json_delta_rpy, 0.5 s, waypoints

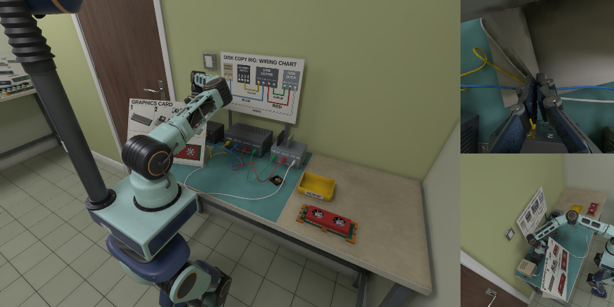R 504 238 939, -35 -12 -93, -32 95 0, 2. Base. Camera -299 -495 1527, 70 45 -56, 53 -85 -2

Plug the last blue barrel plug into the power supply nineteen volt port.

{"arm": {"position": {"x": 1.1, "y": -23.6, "z": 0.0}, "rotation": {"roll": 0.2, "pitch": 0.0, "yaw": -3.1}, "grip": 0.00}, "base": {"forward": 0.0, "left": -0.1, "turn_left": 0.0}}
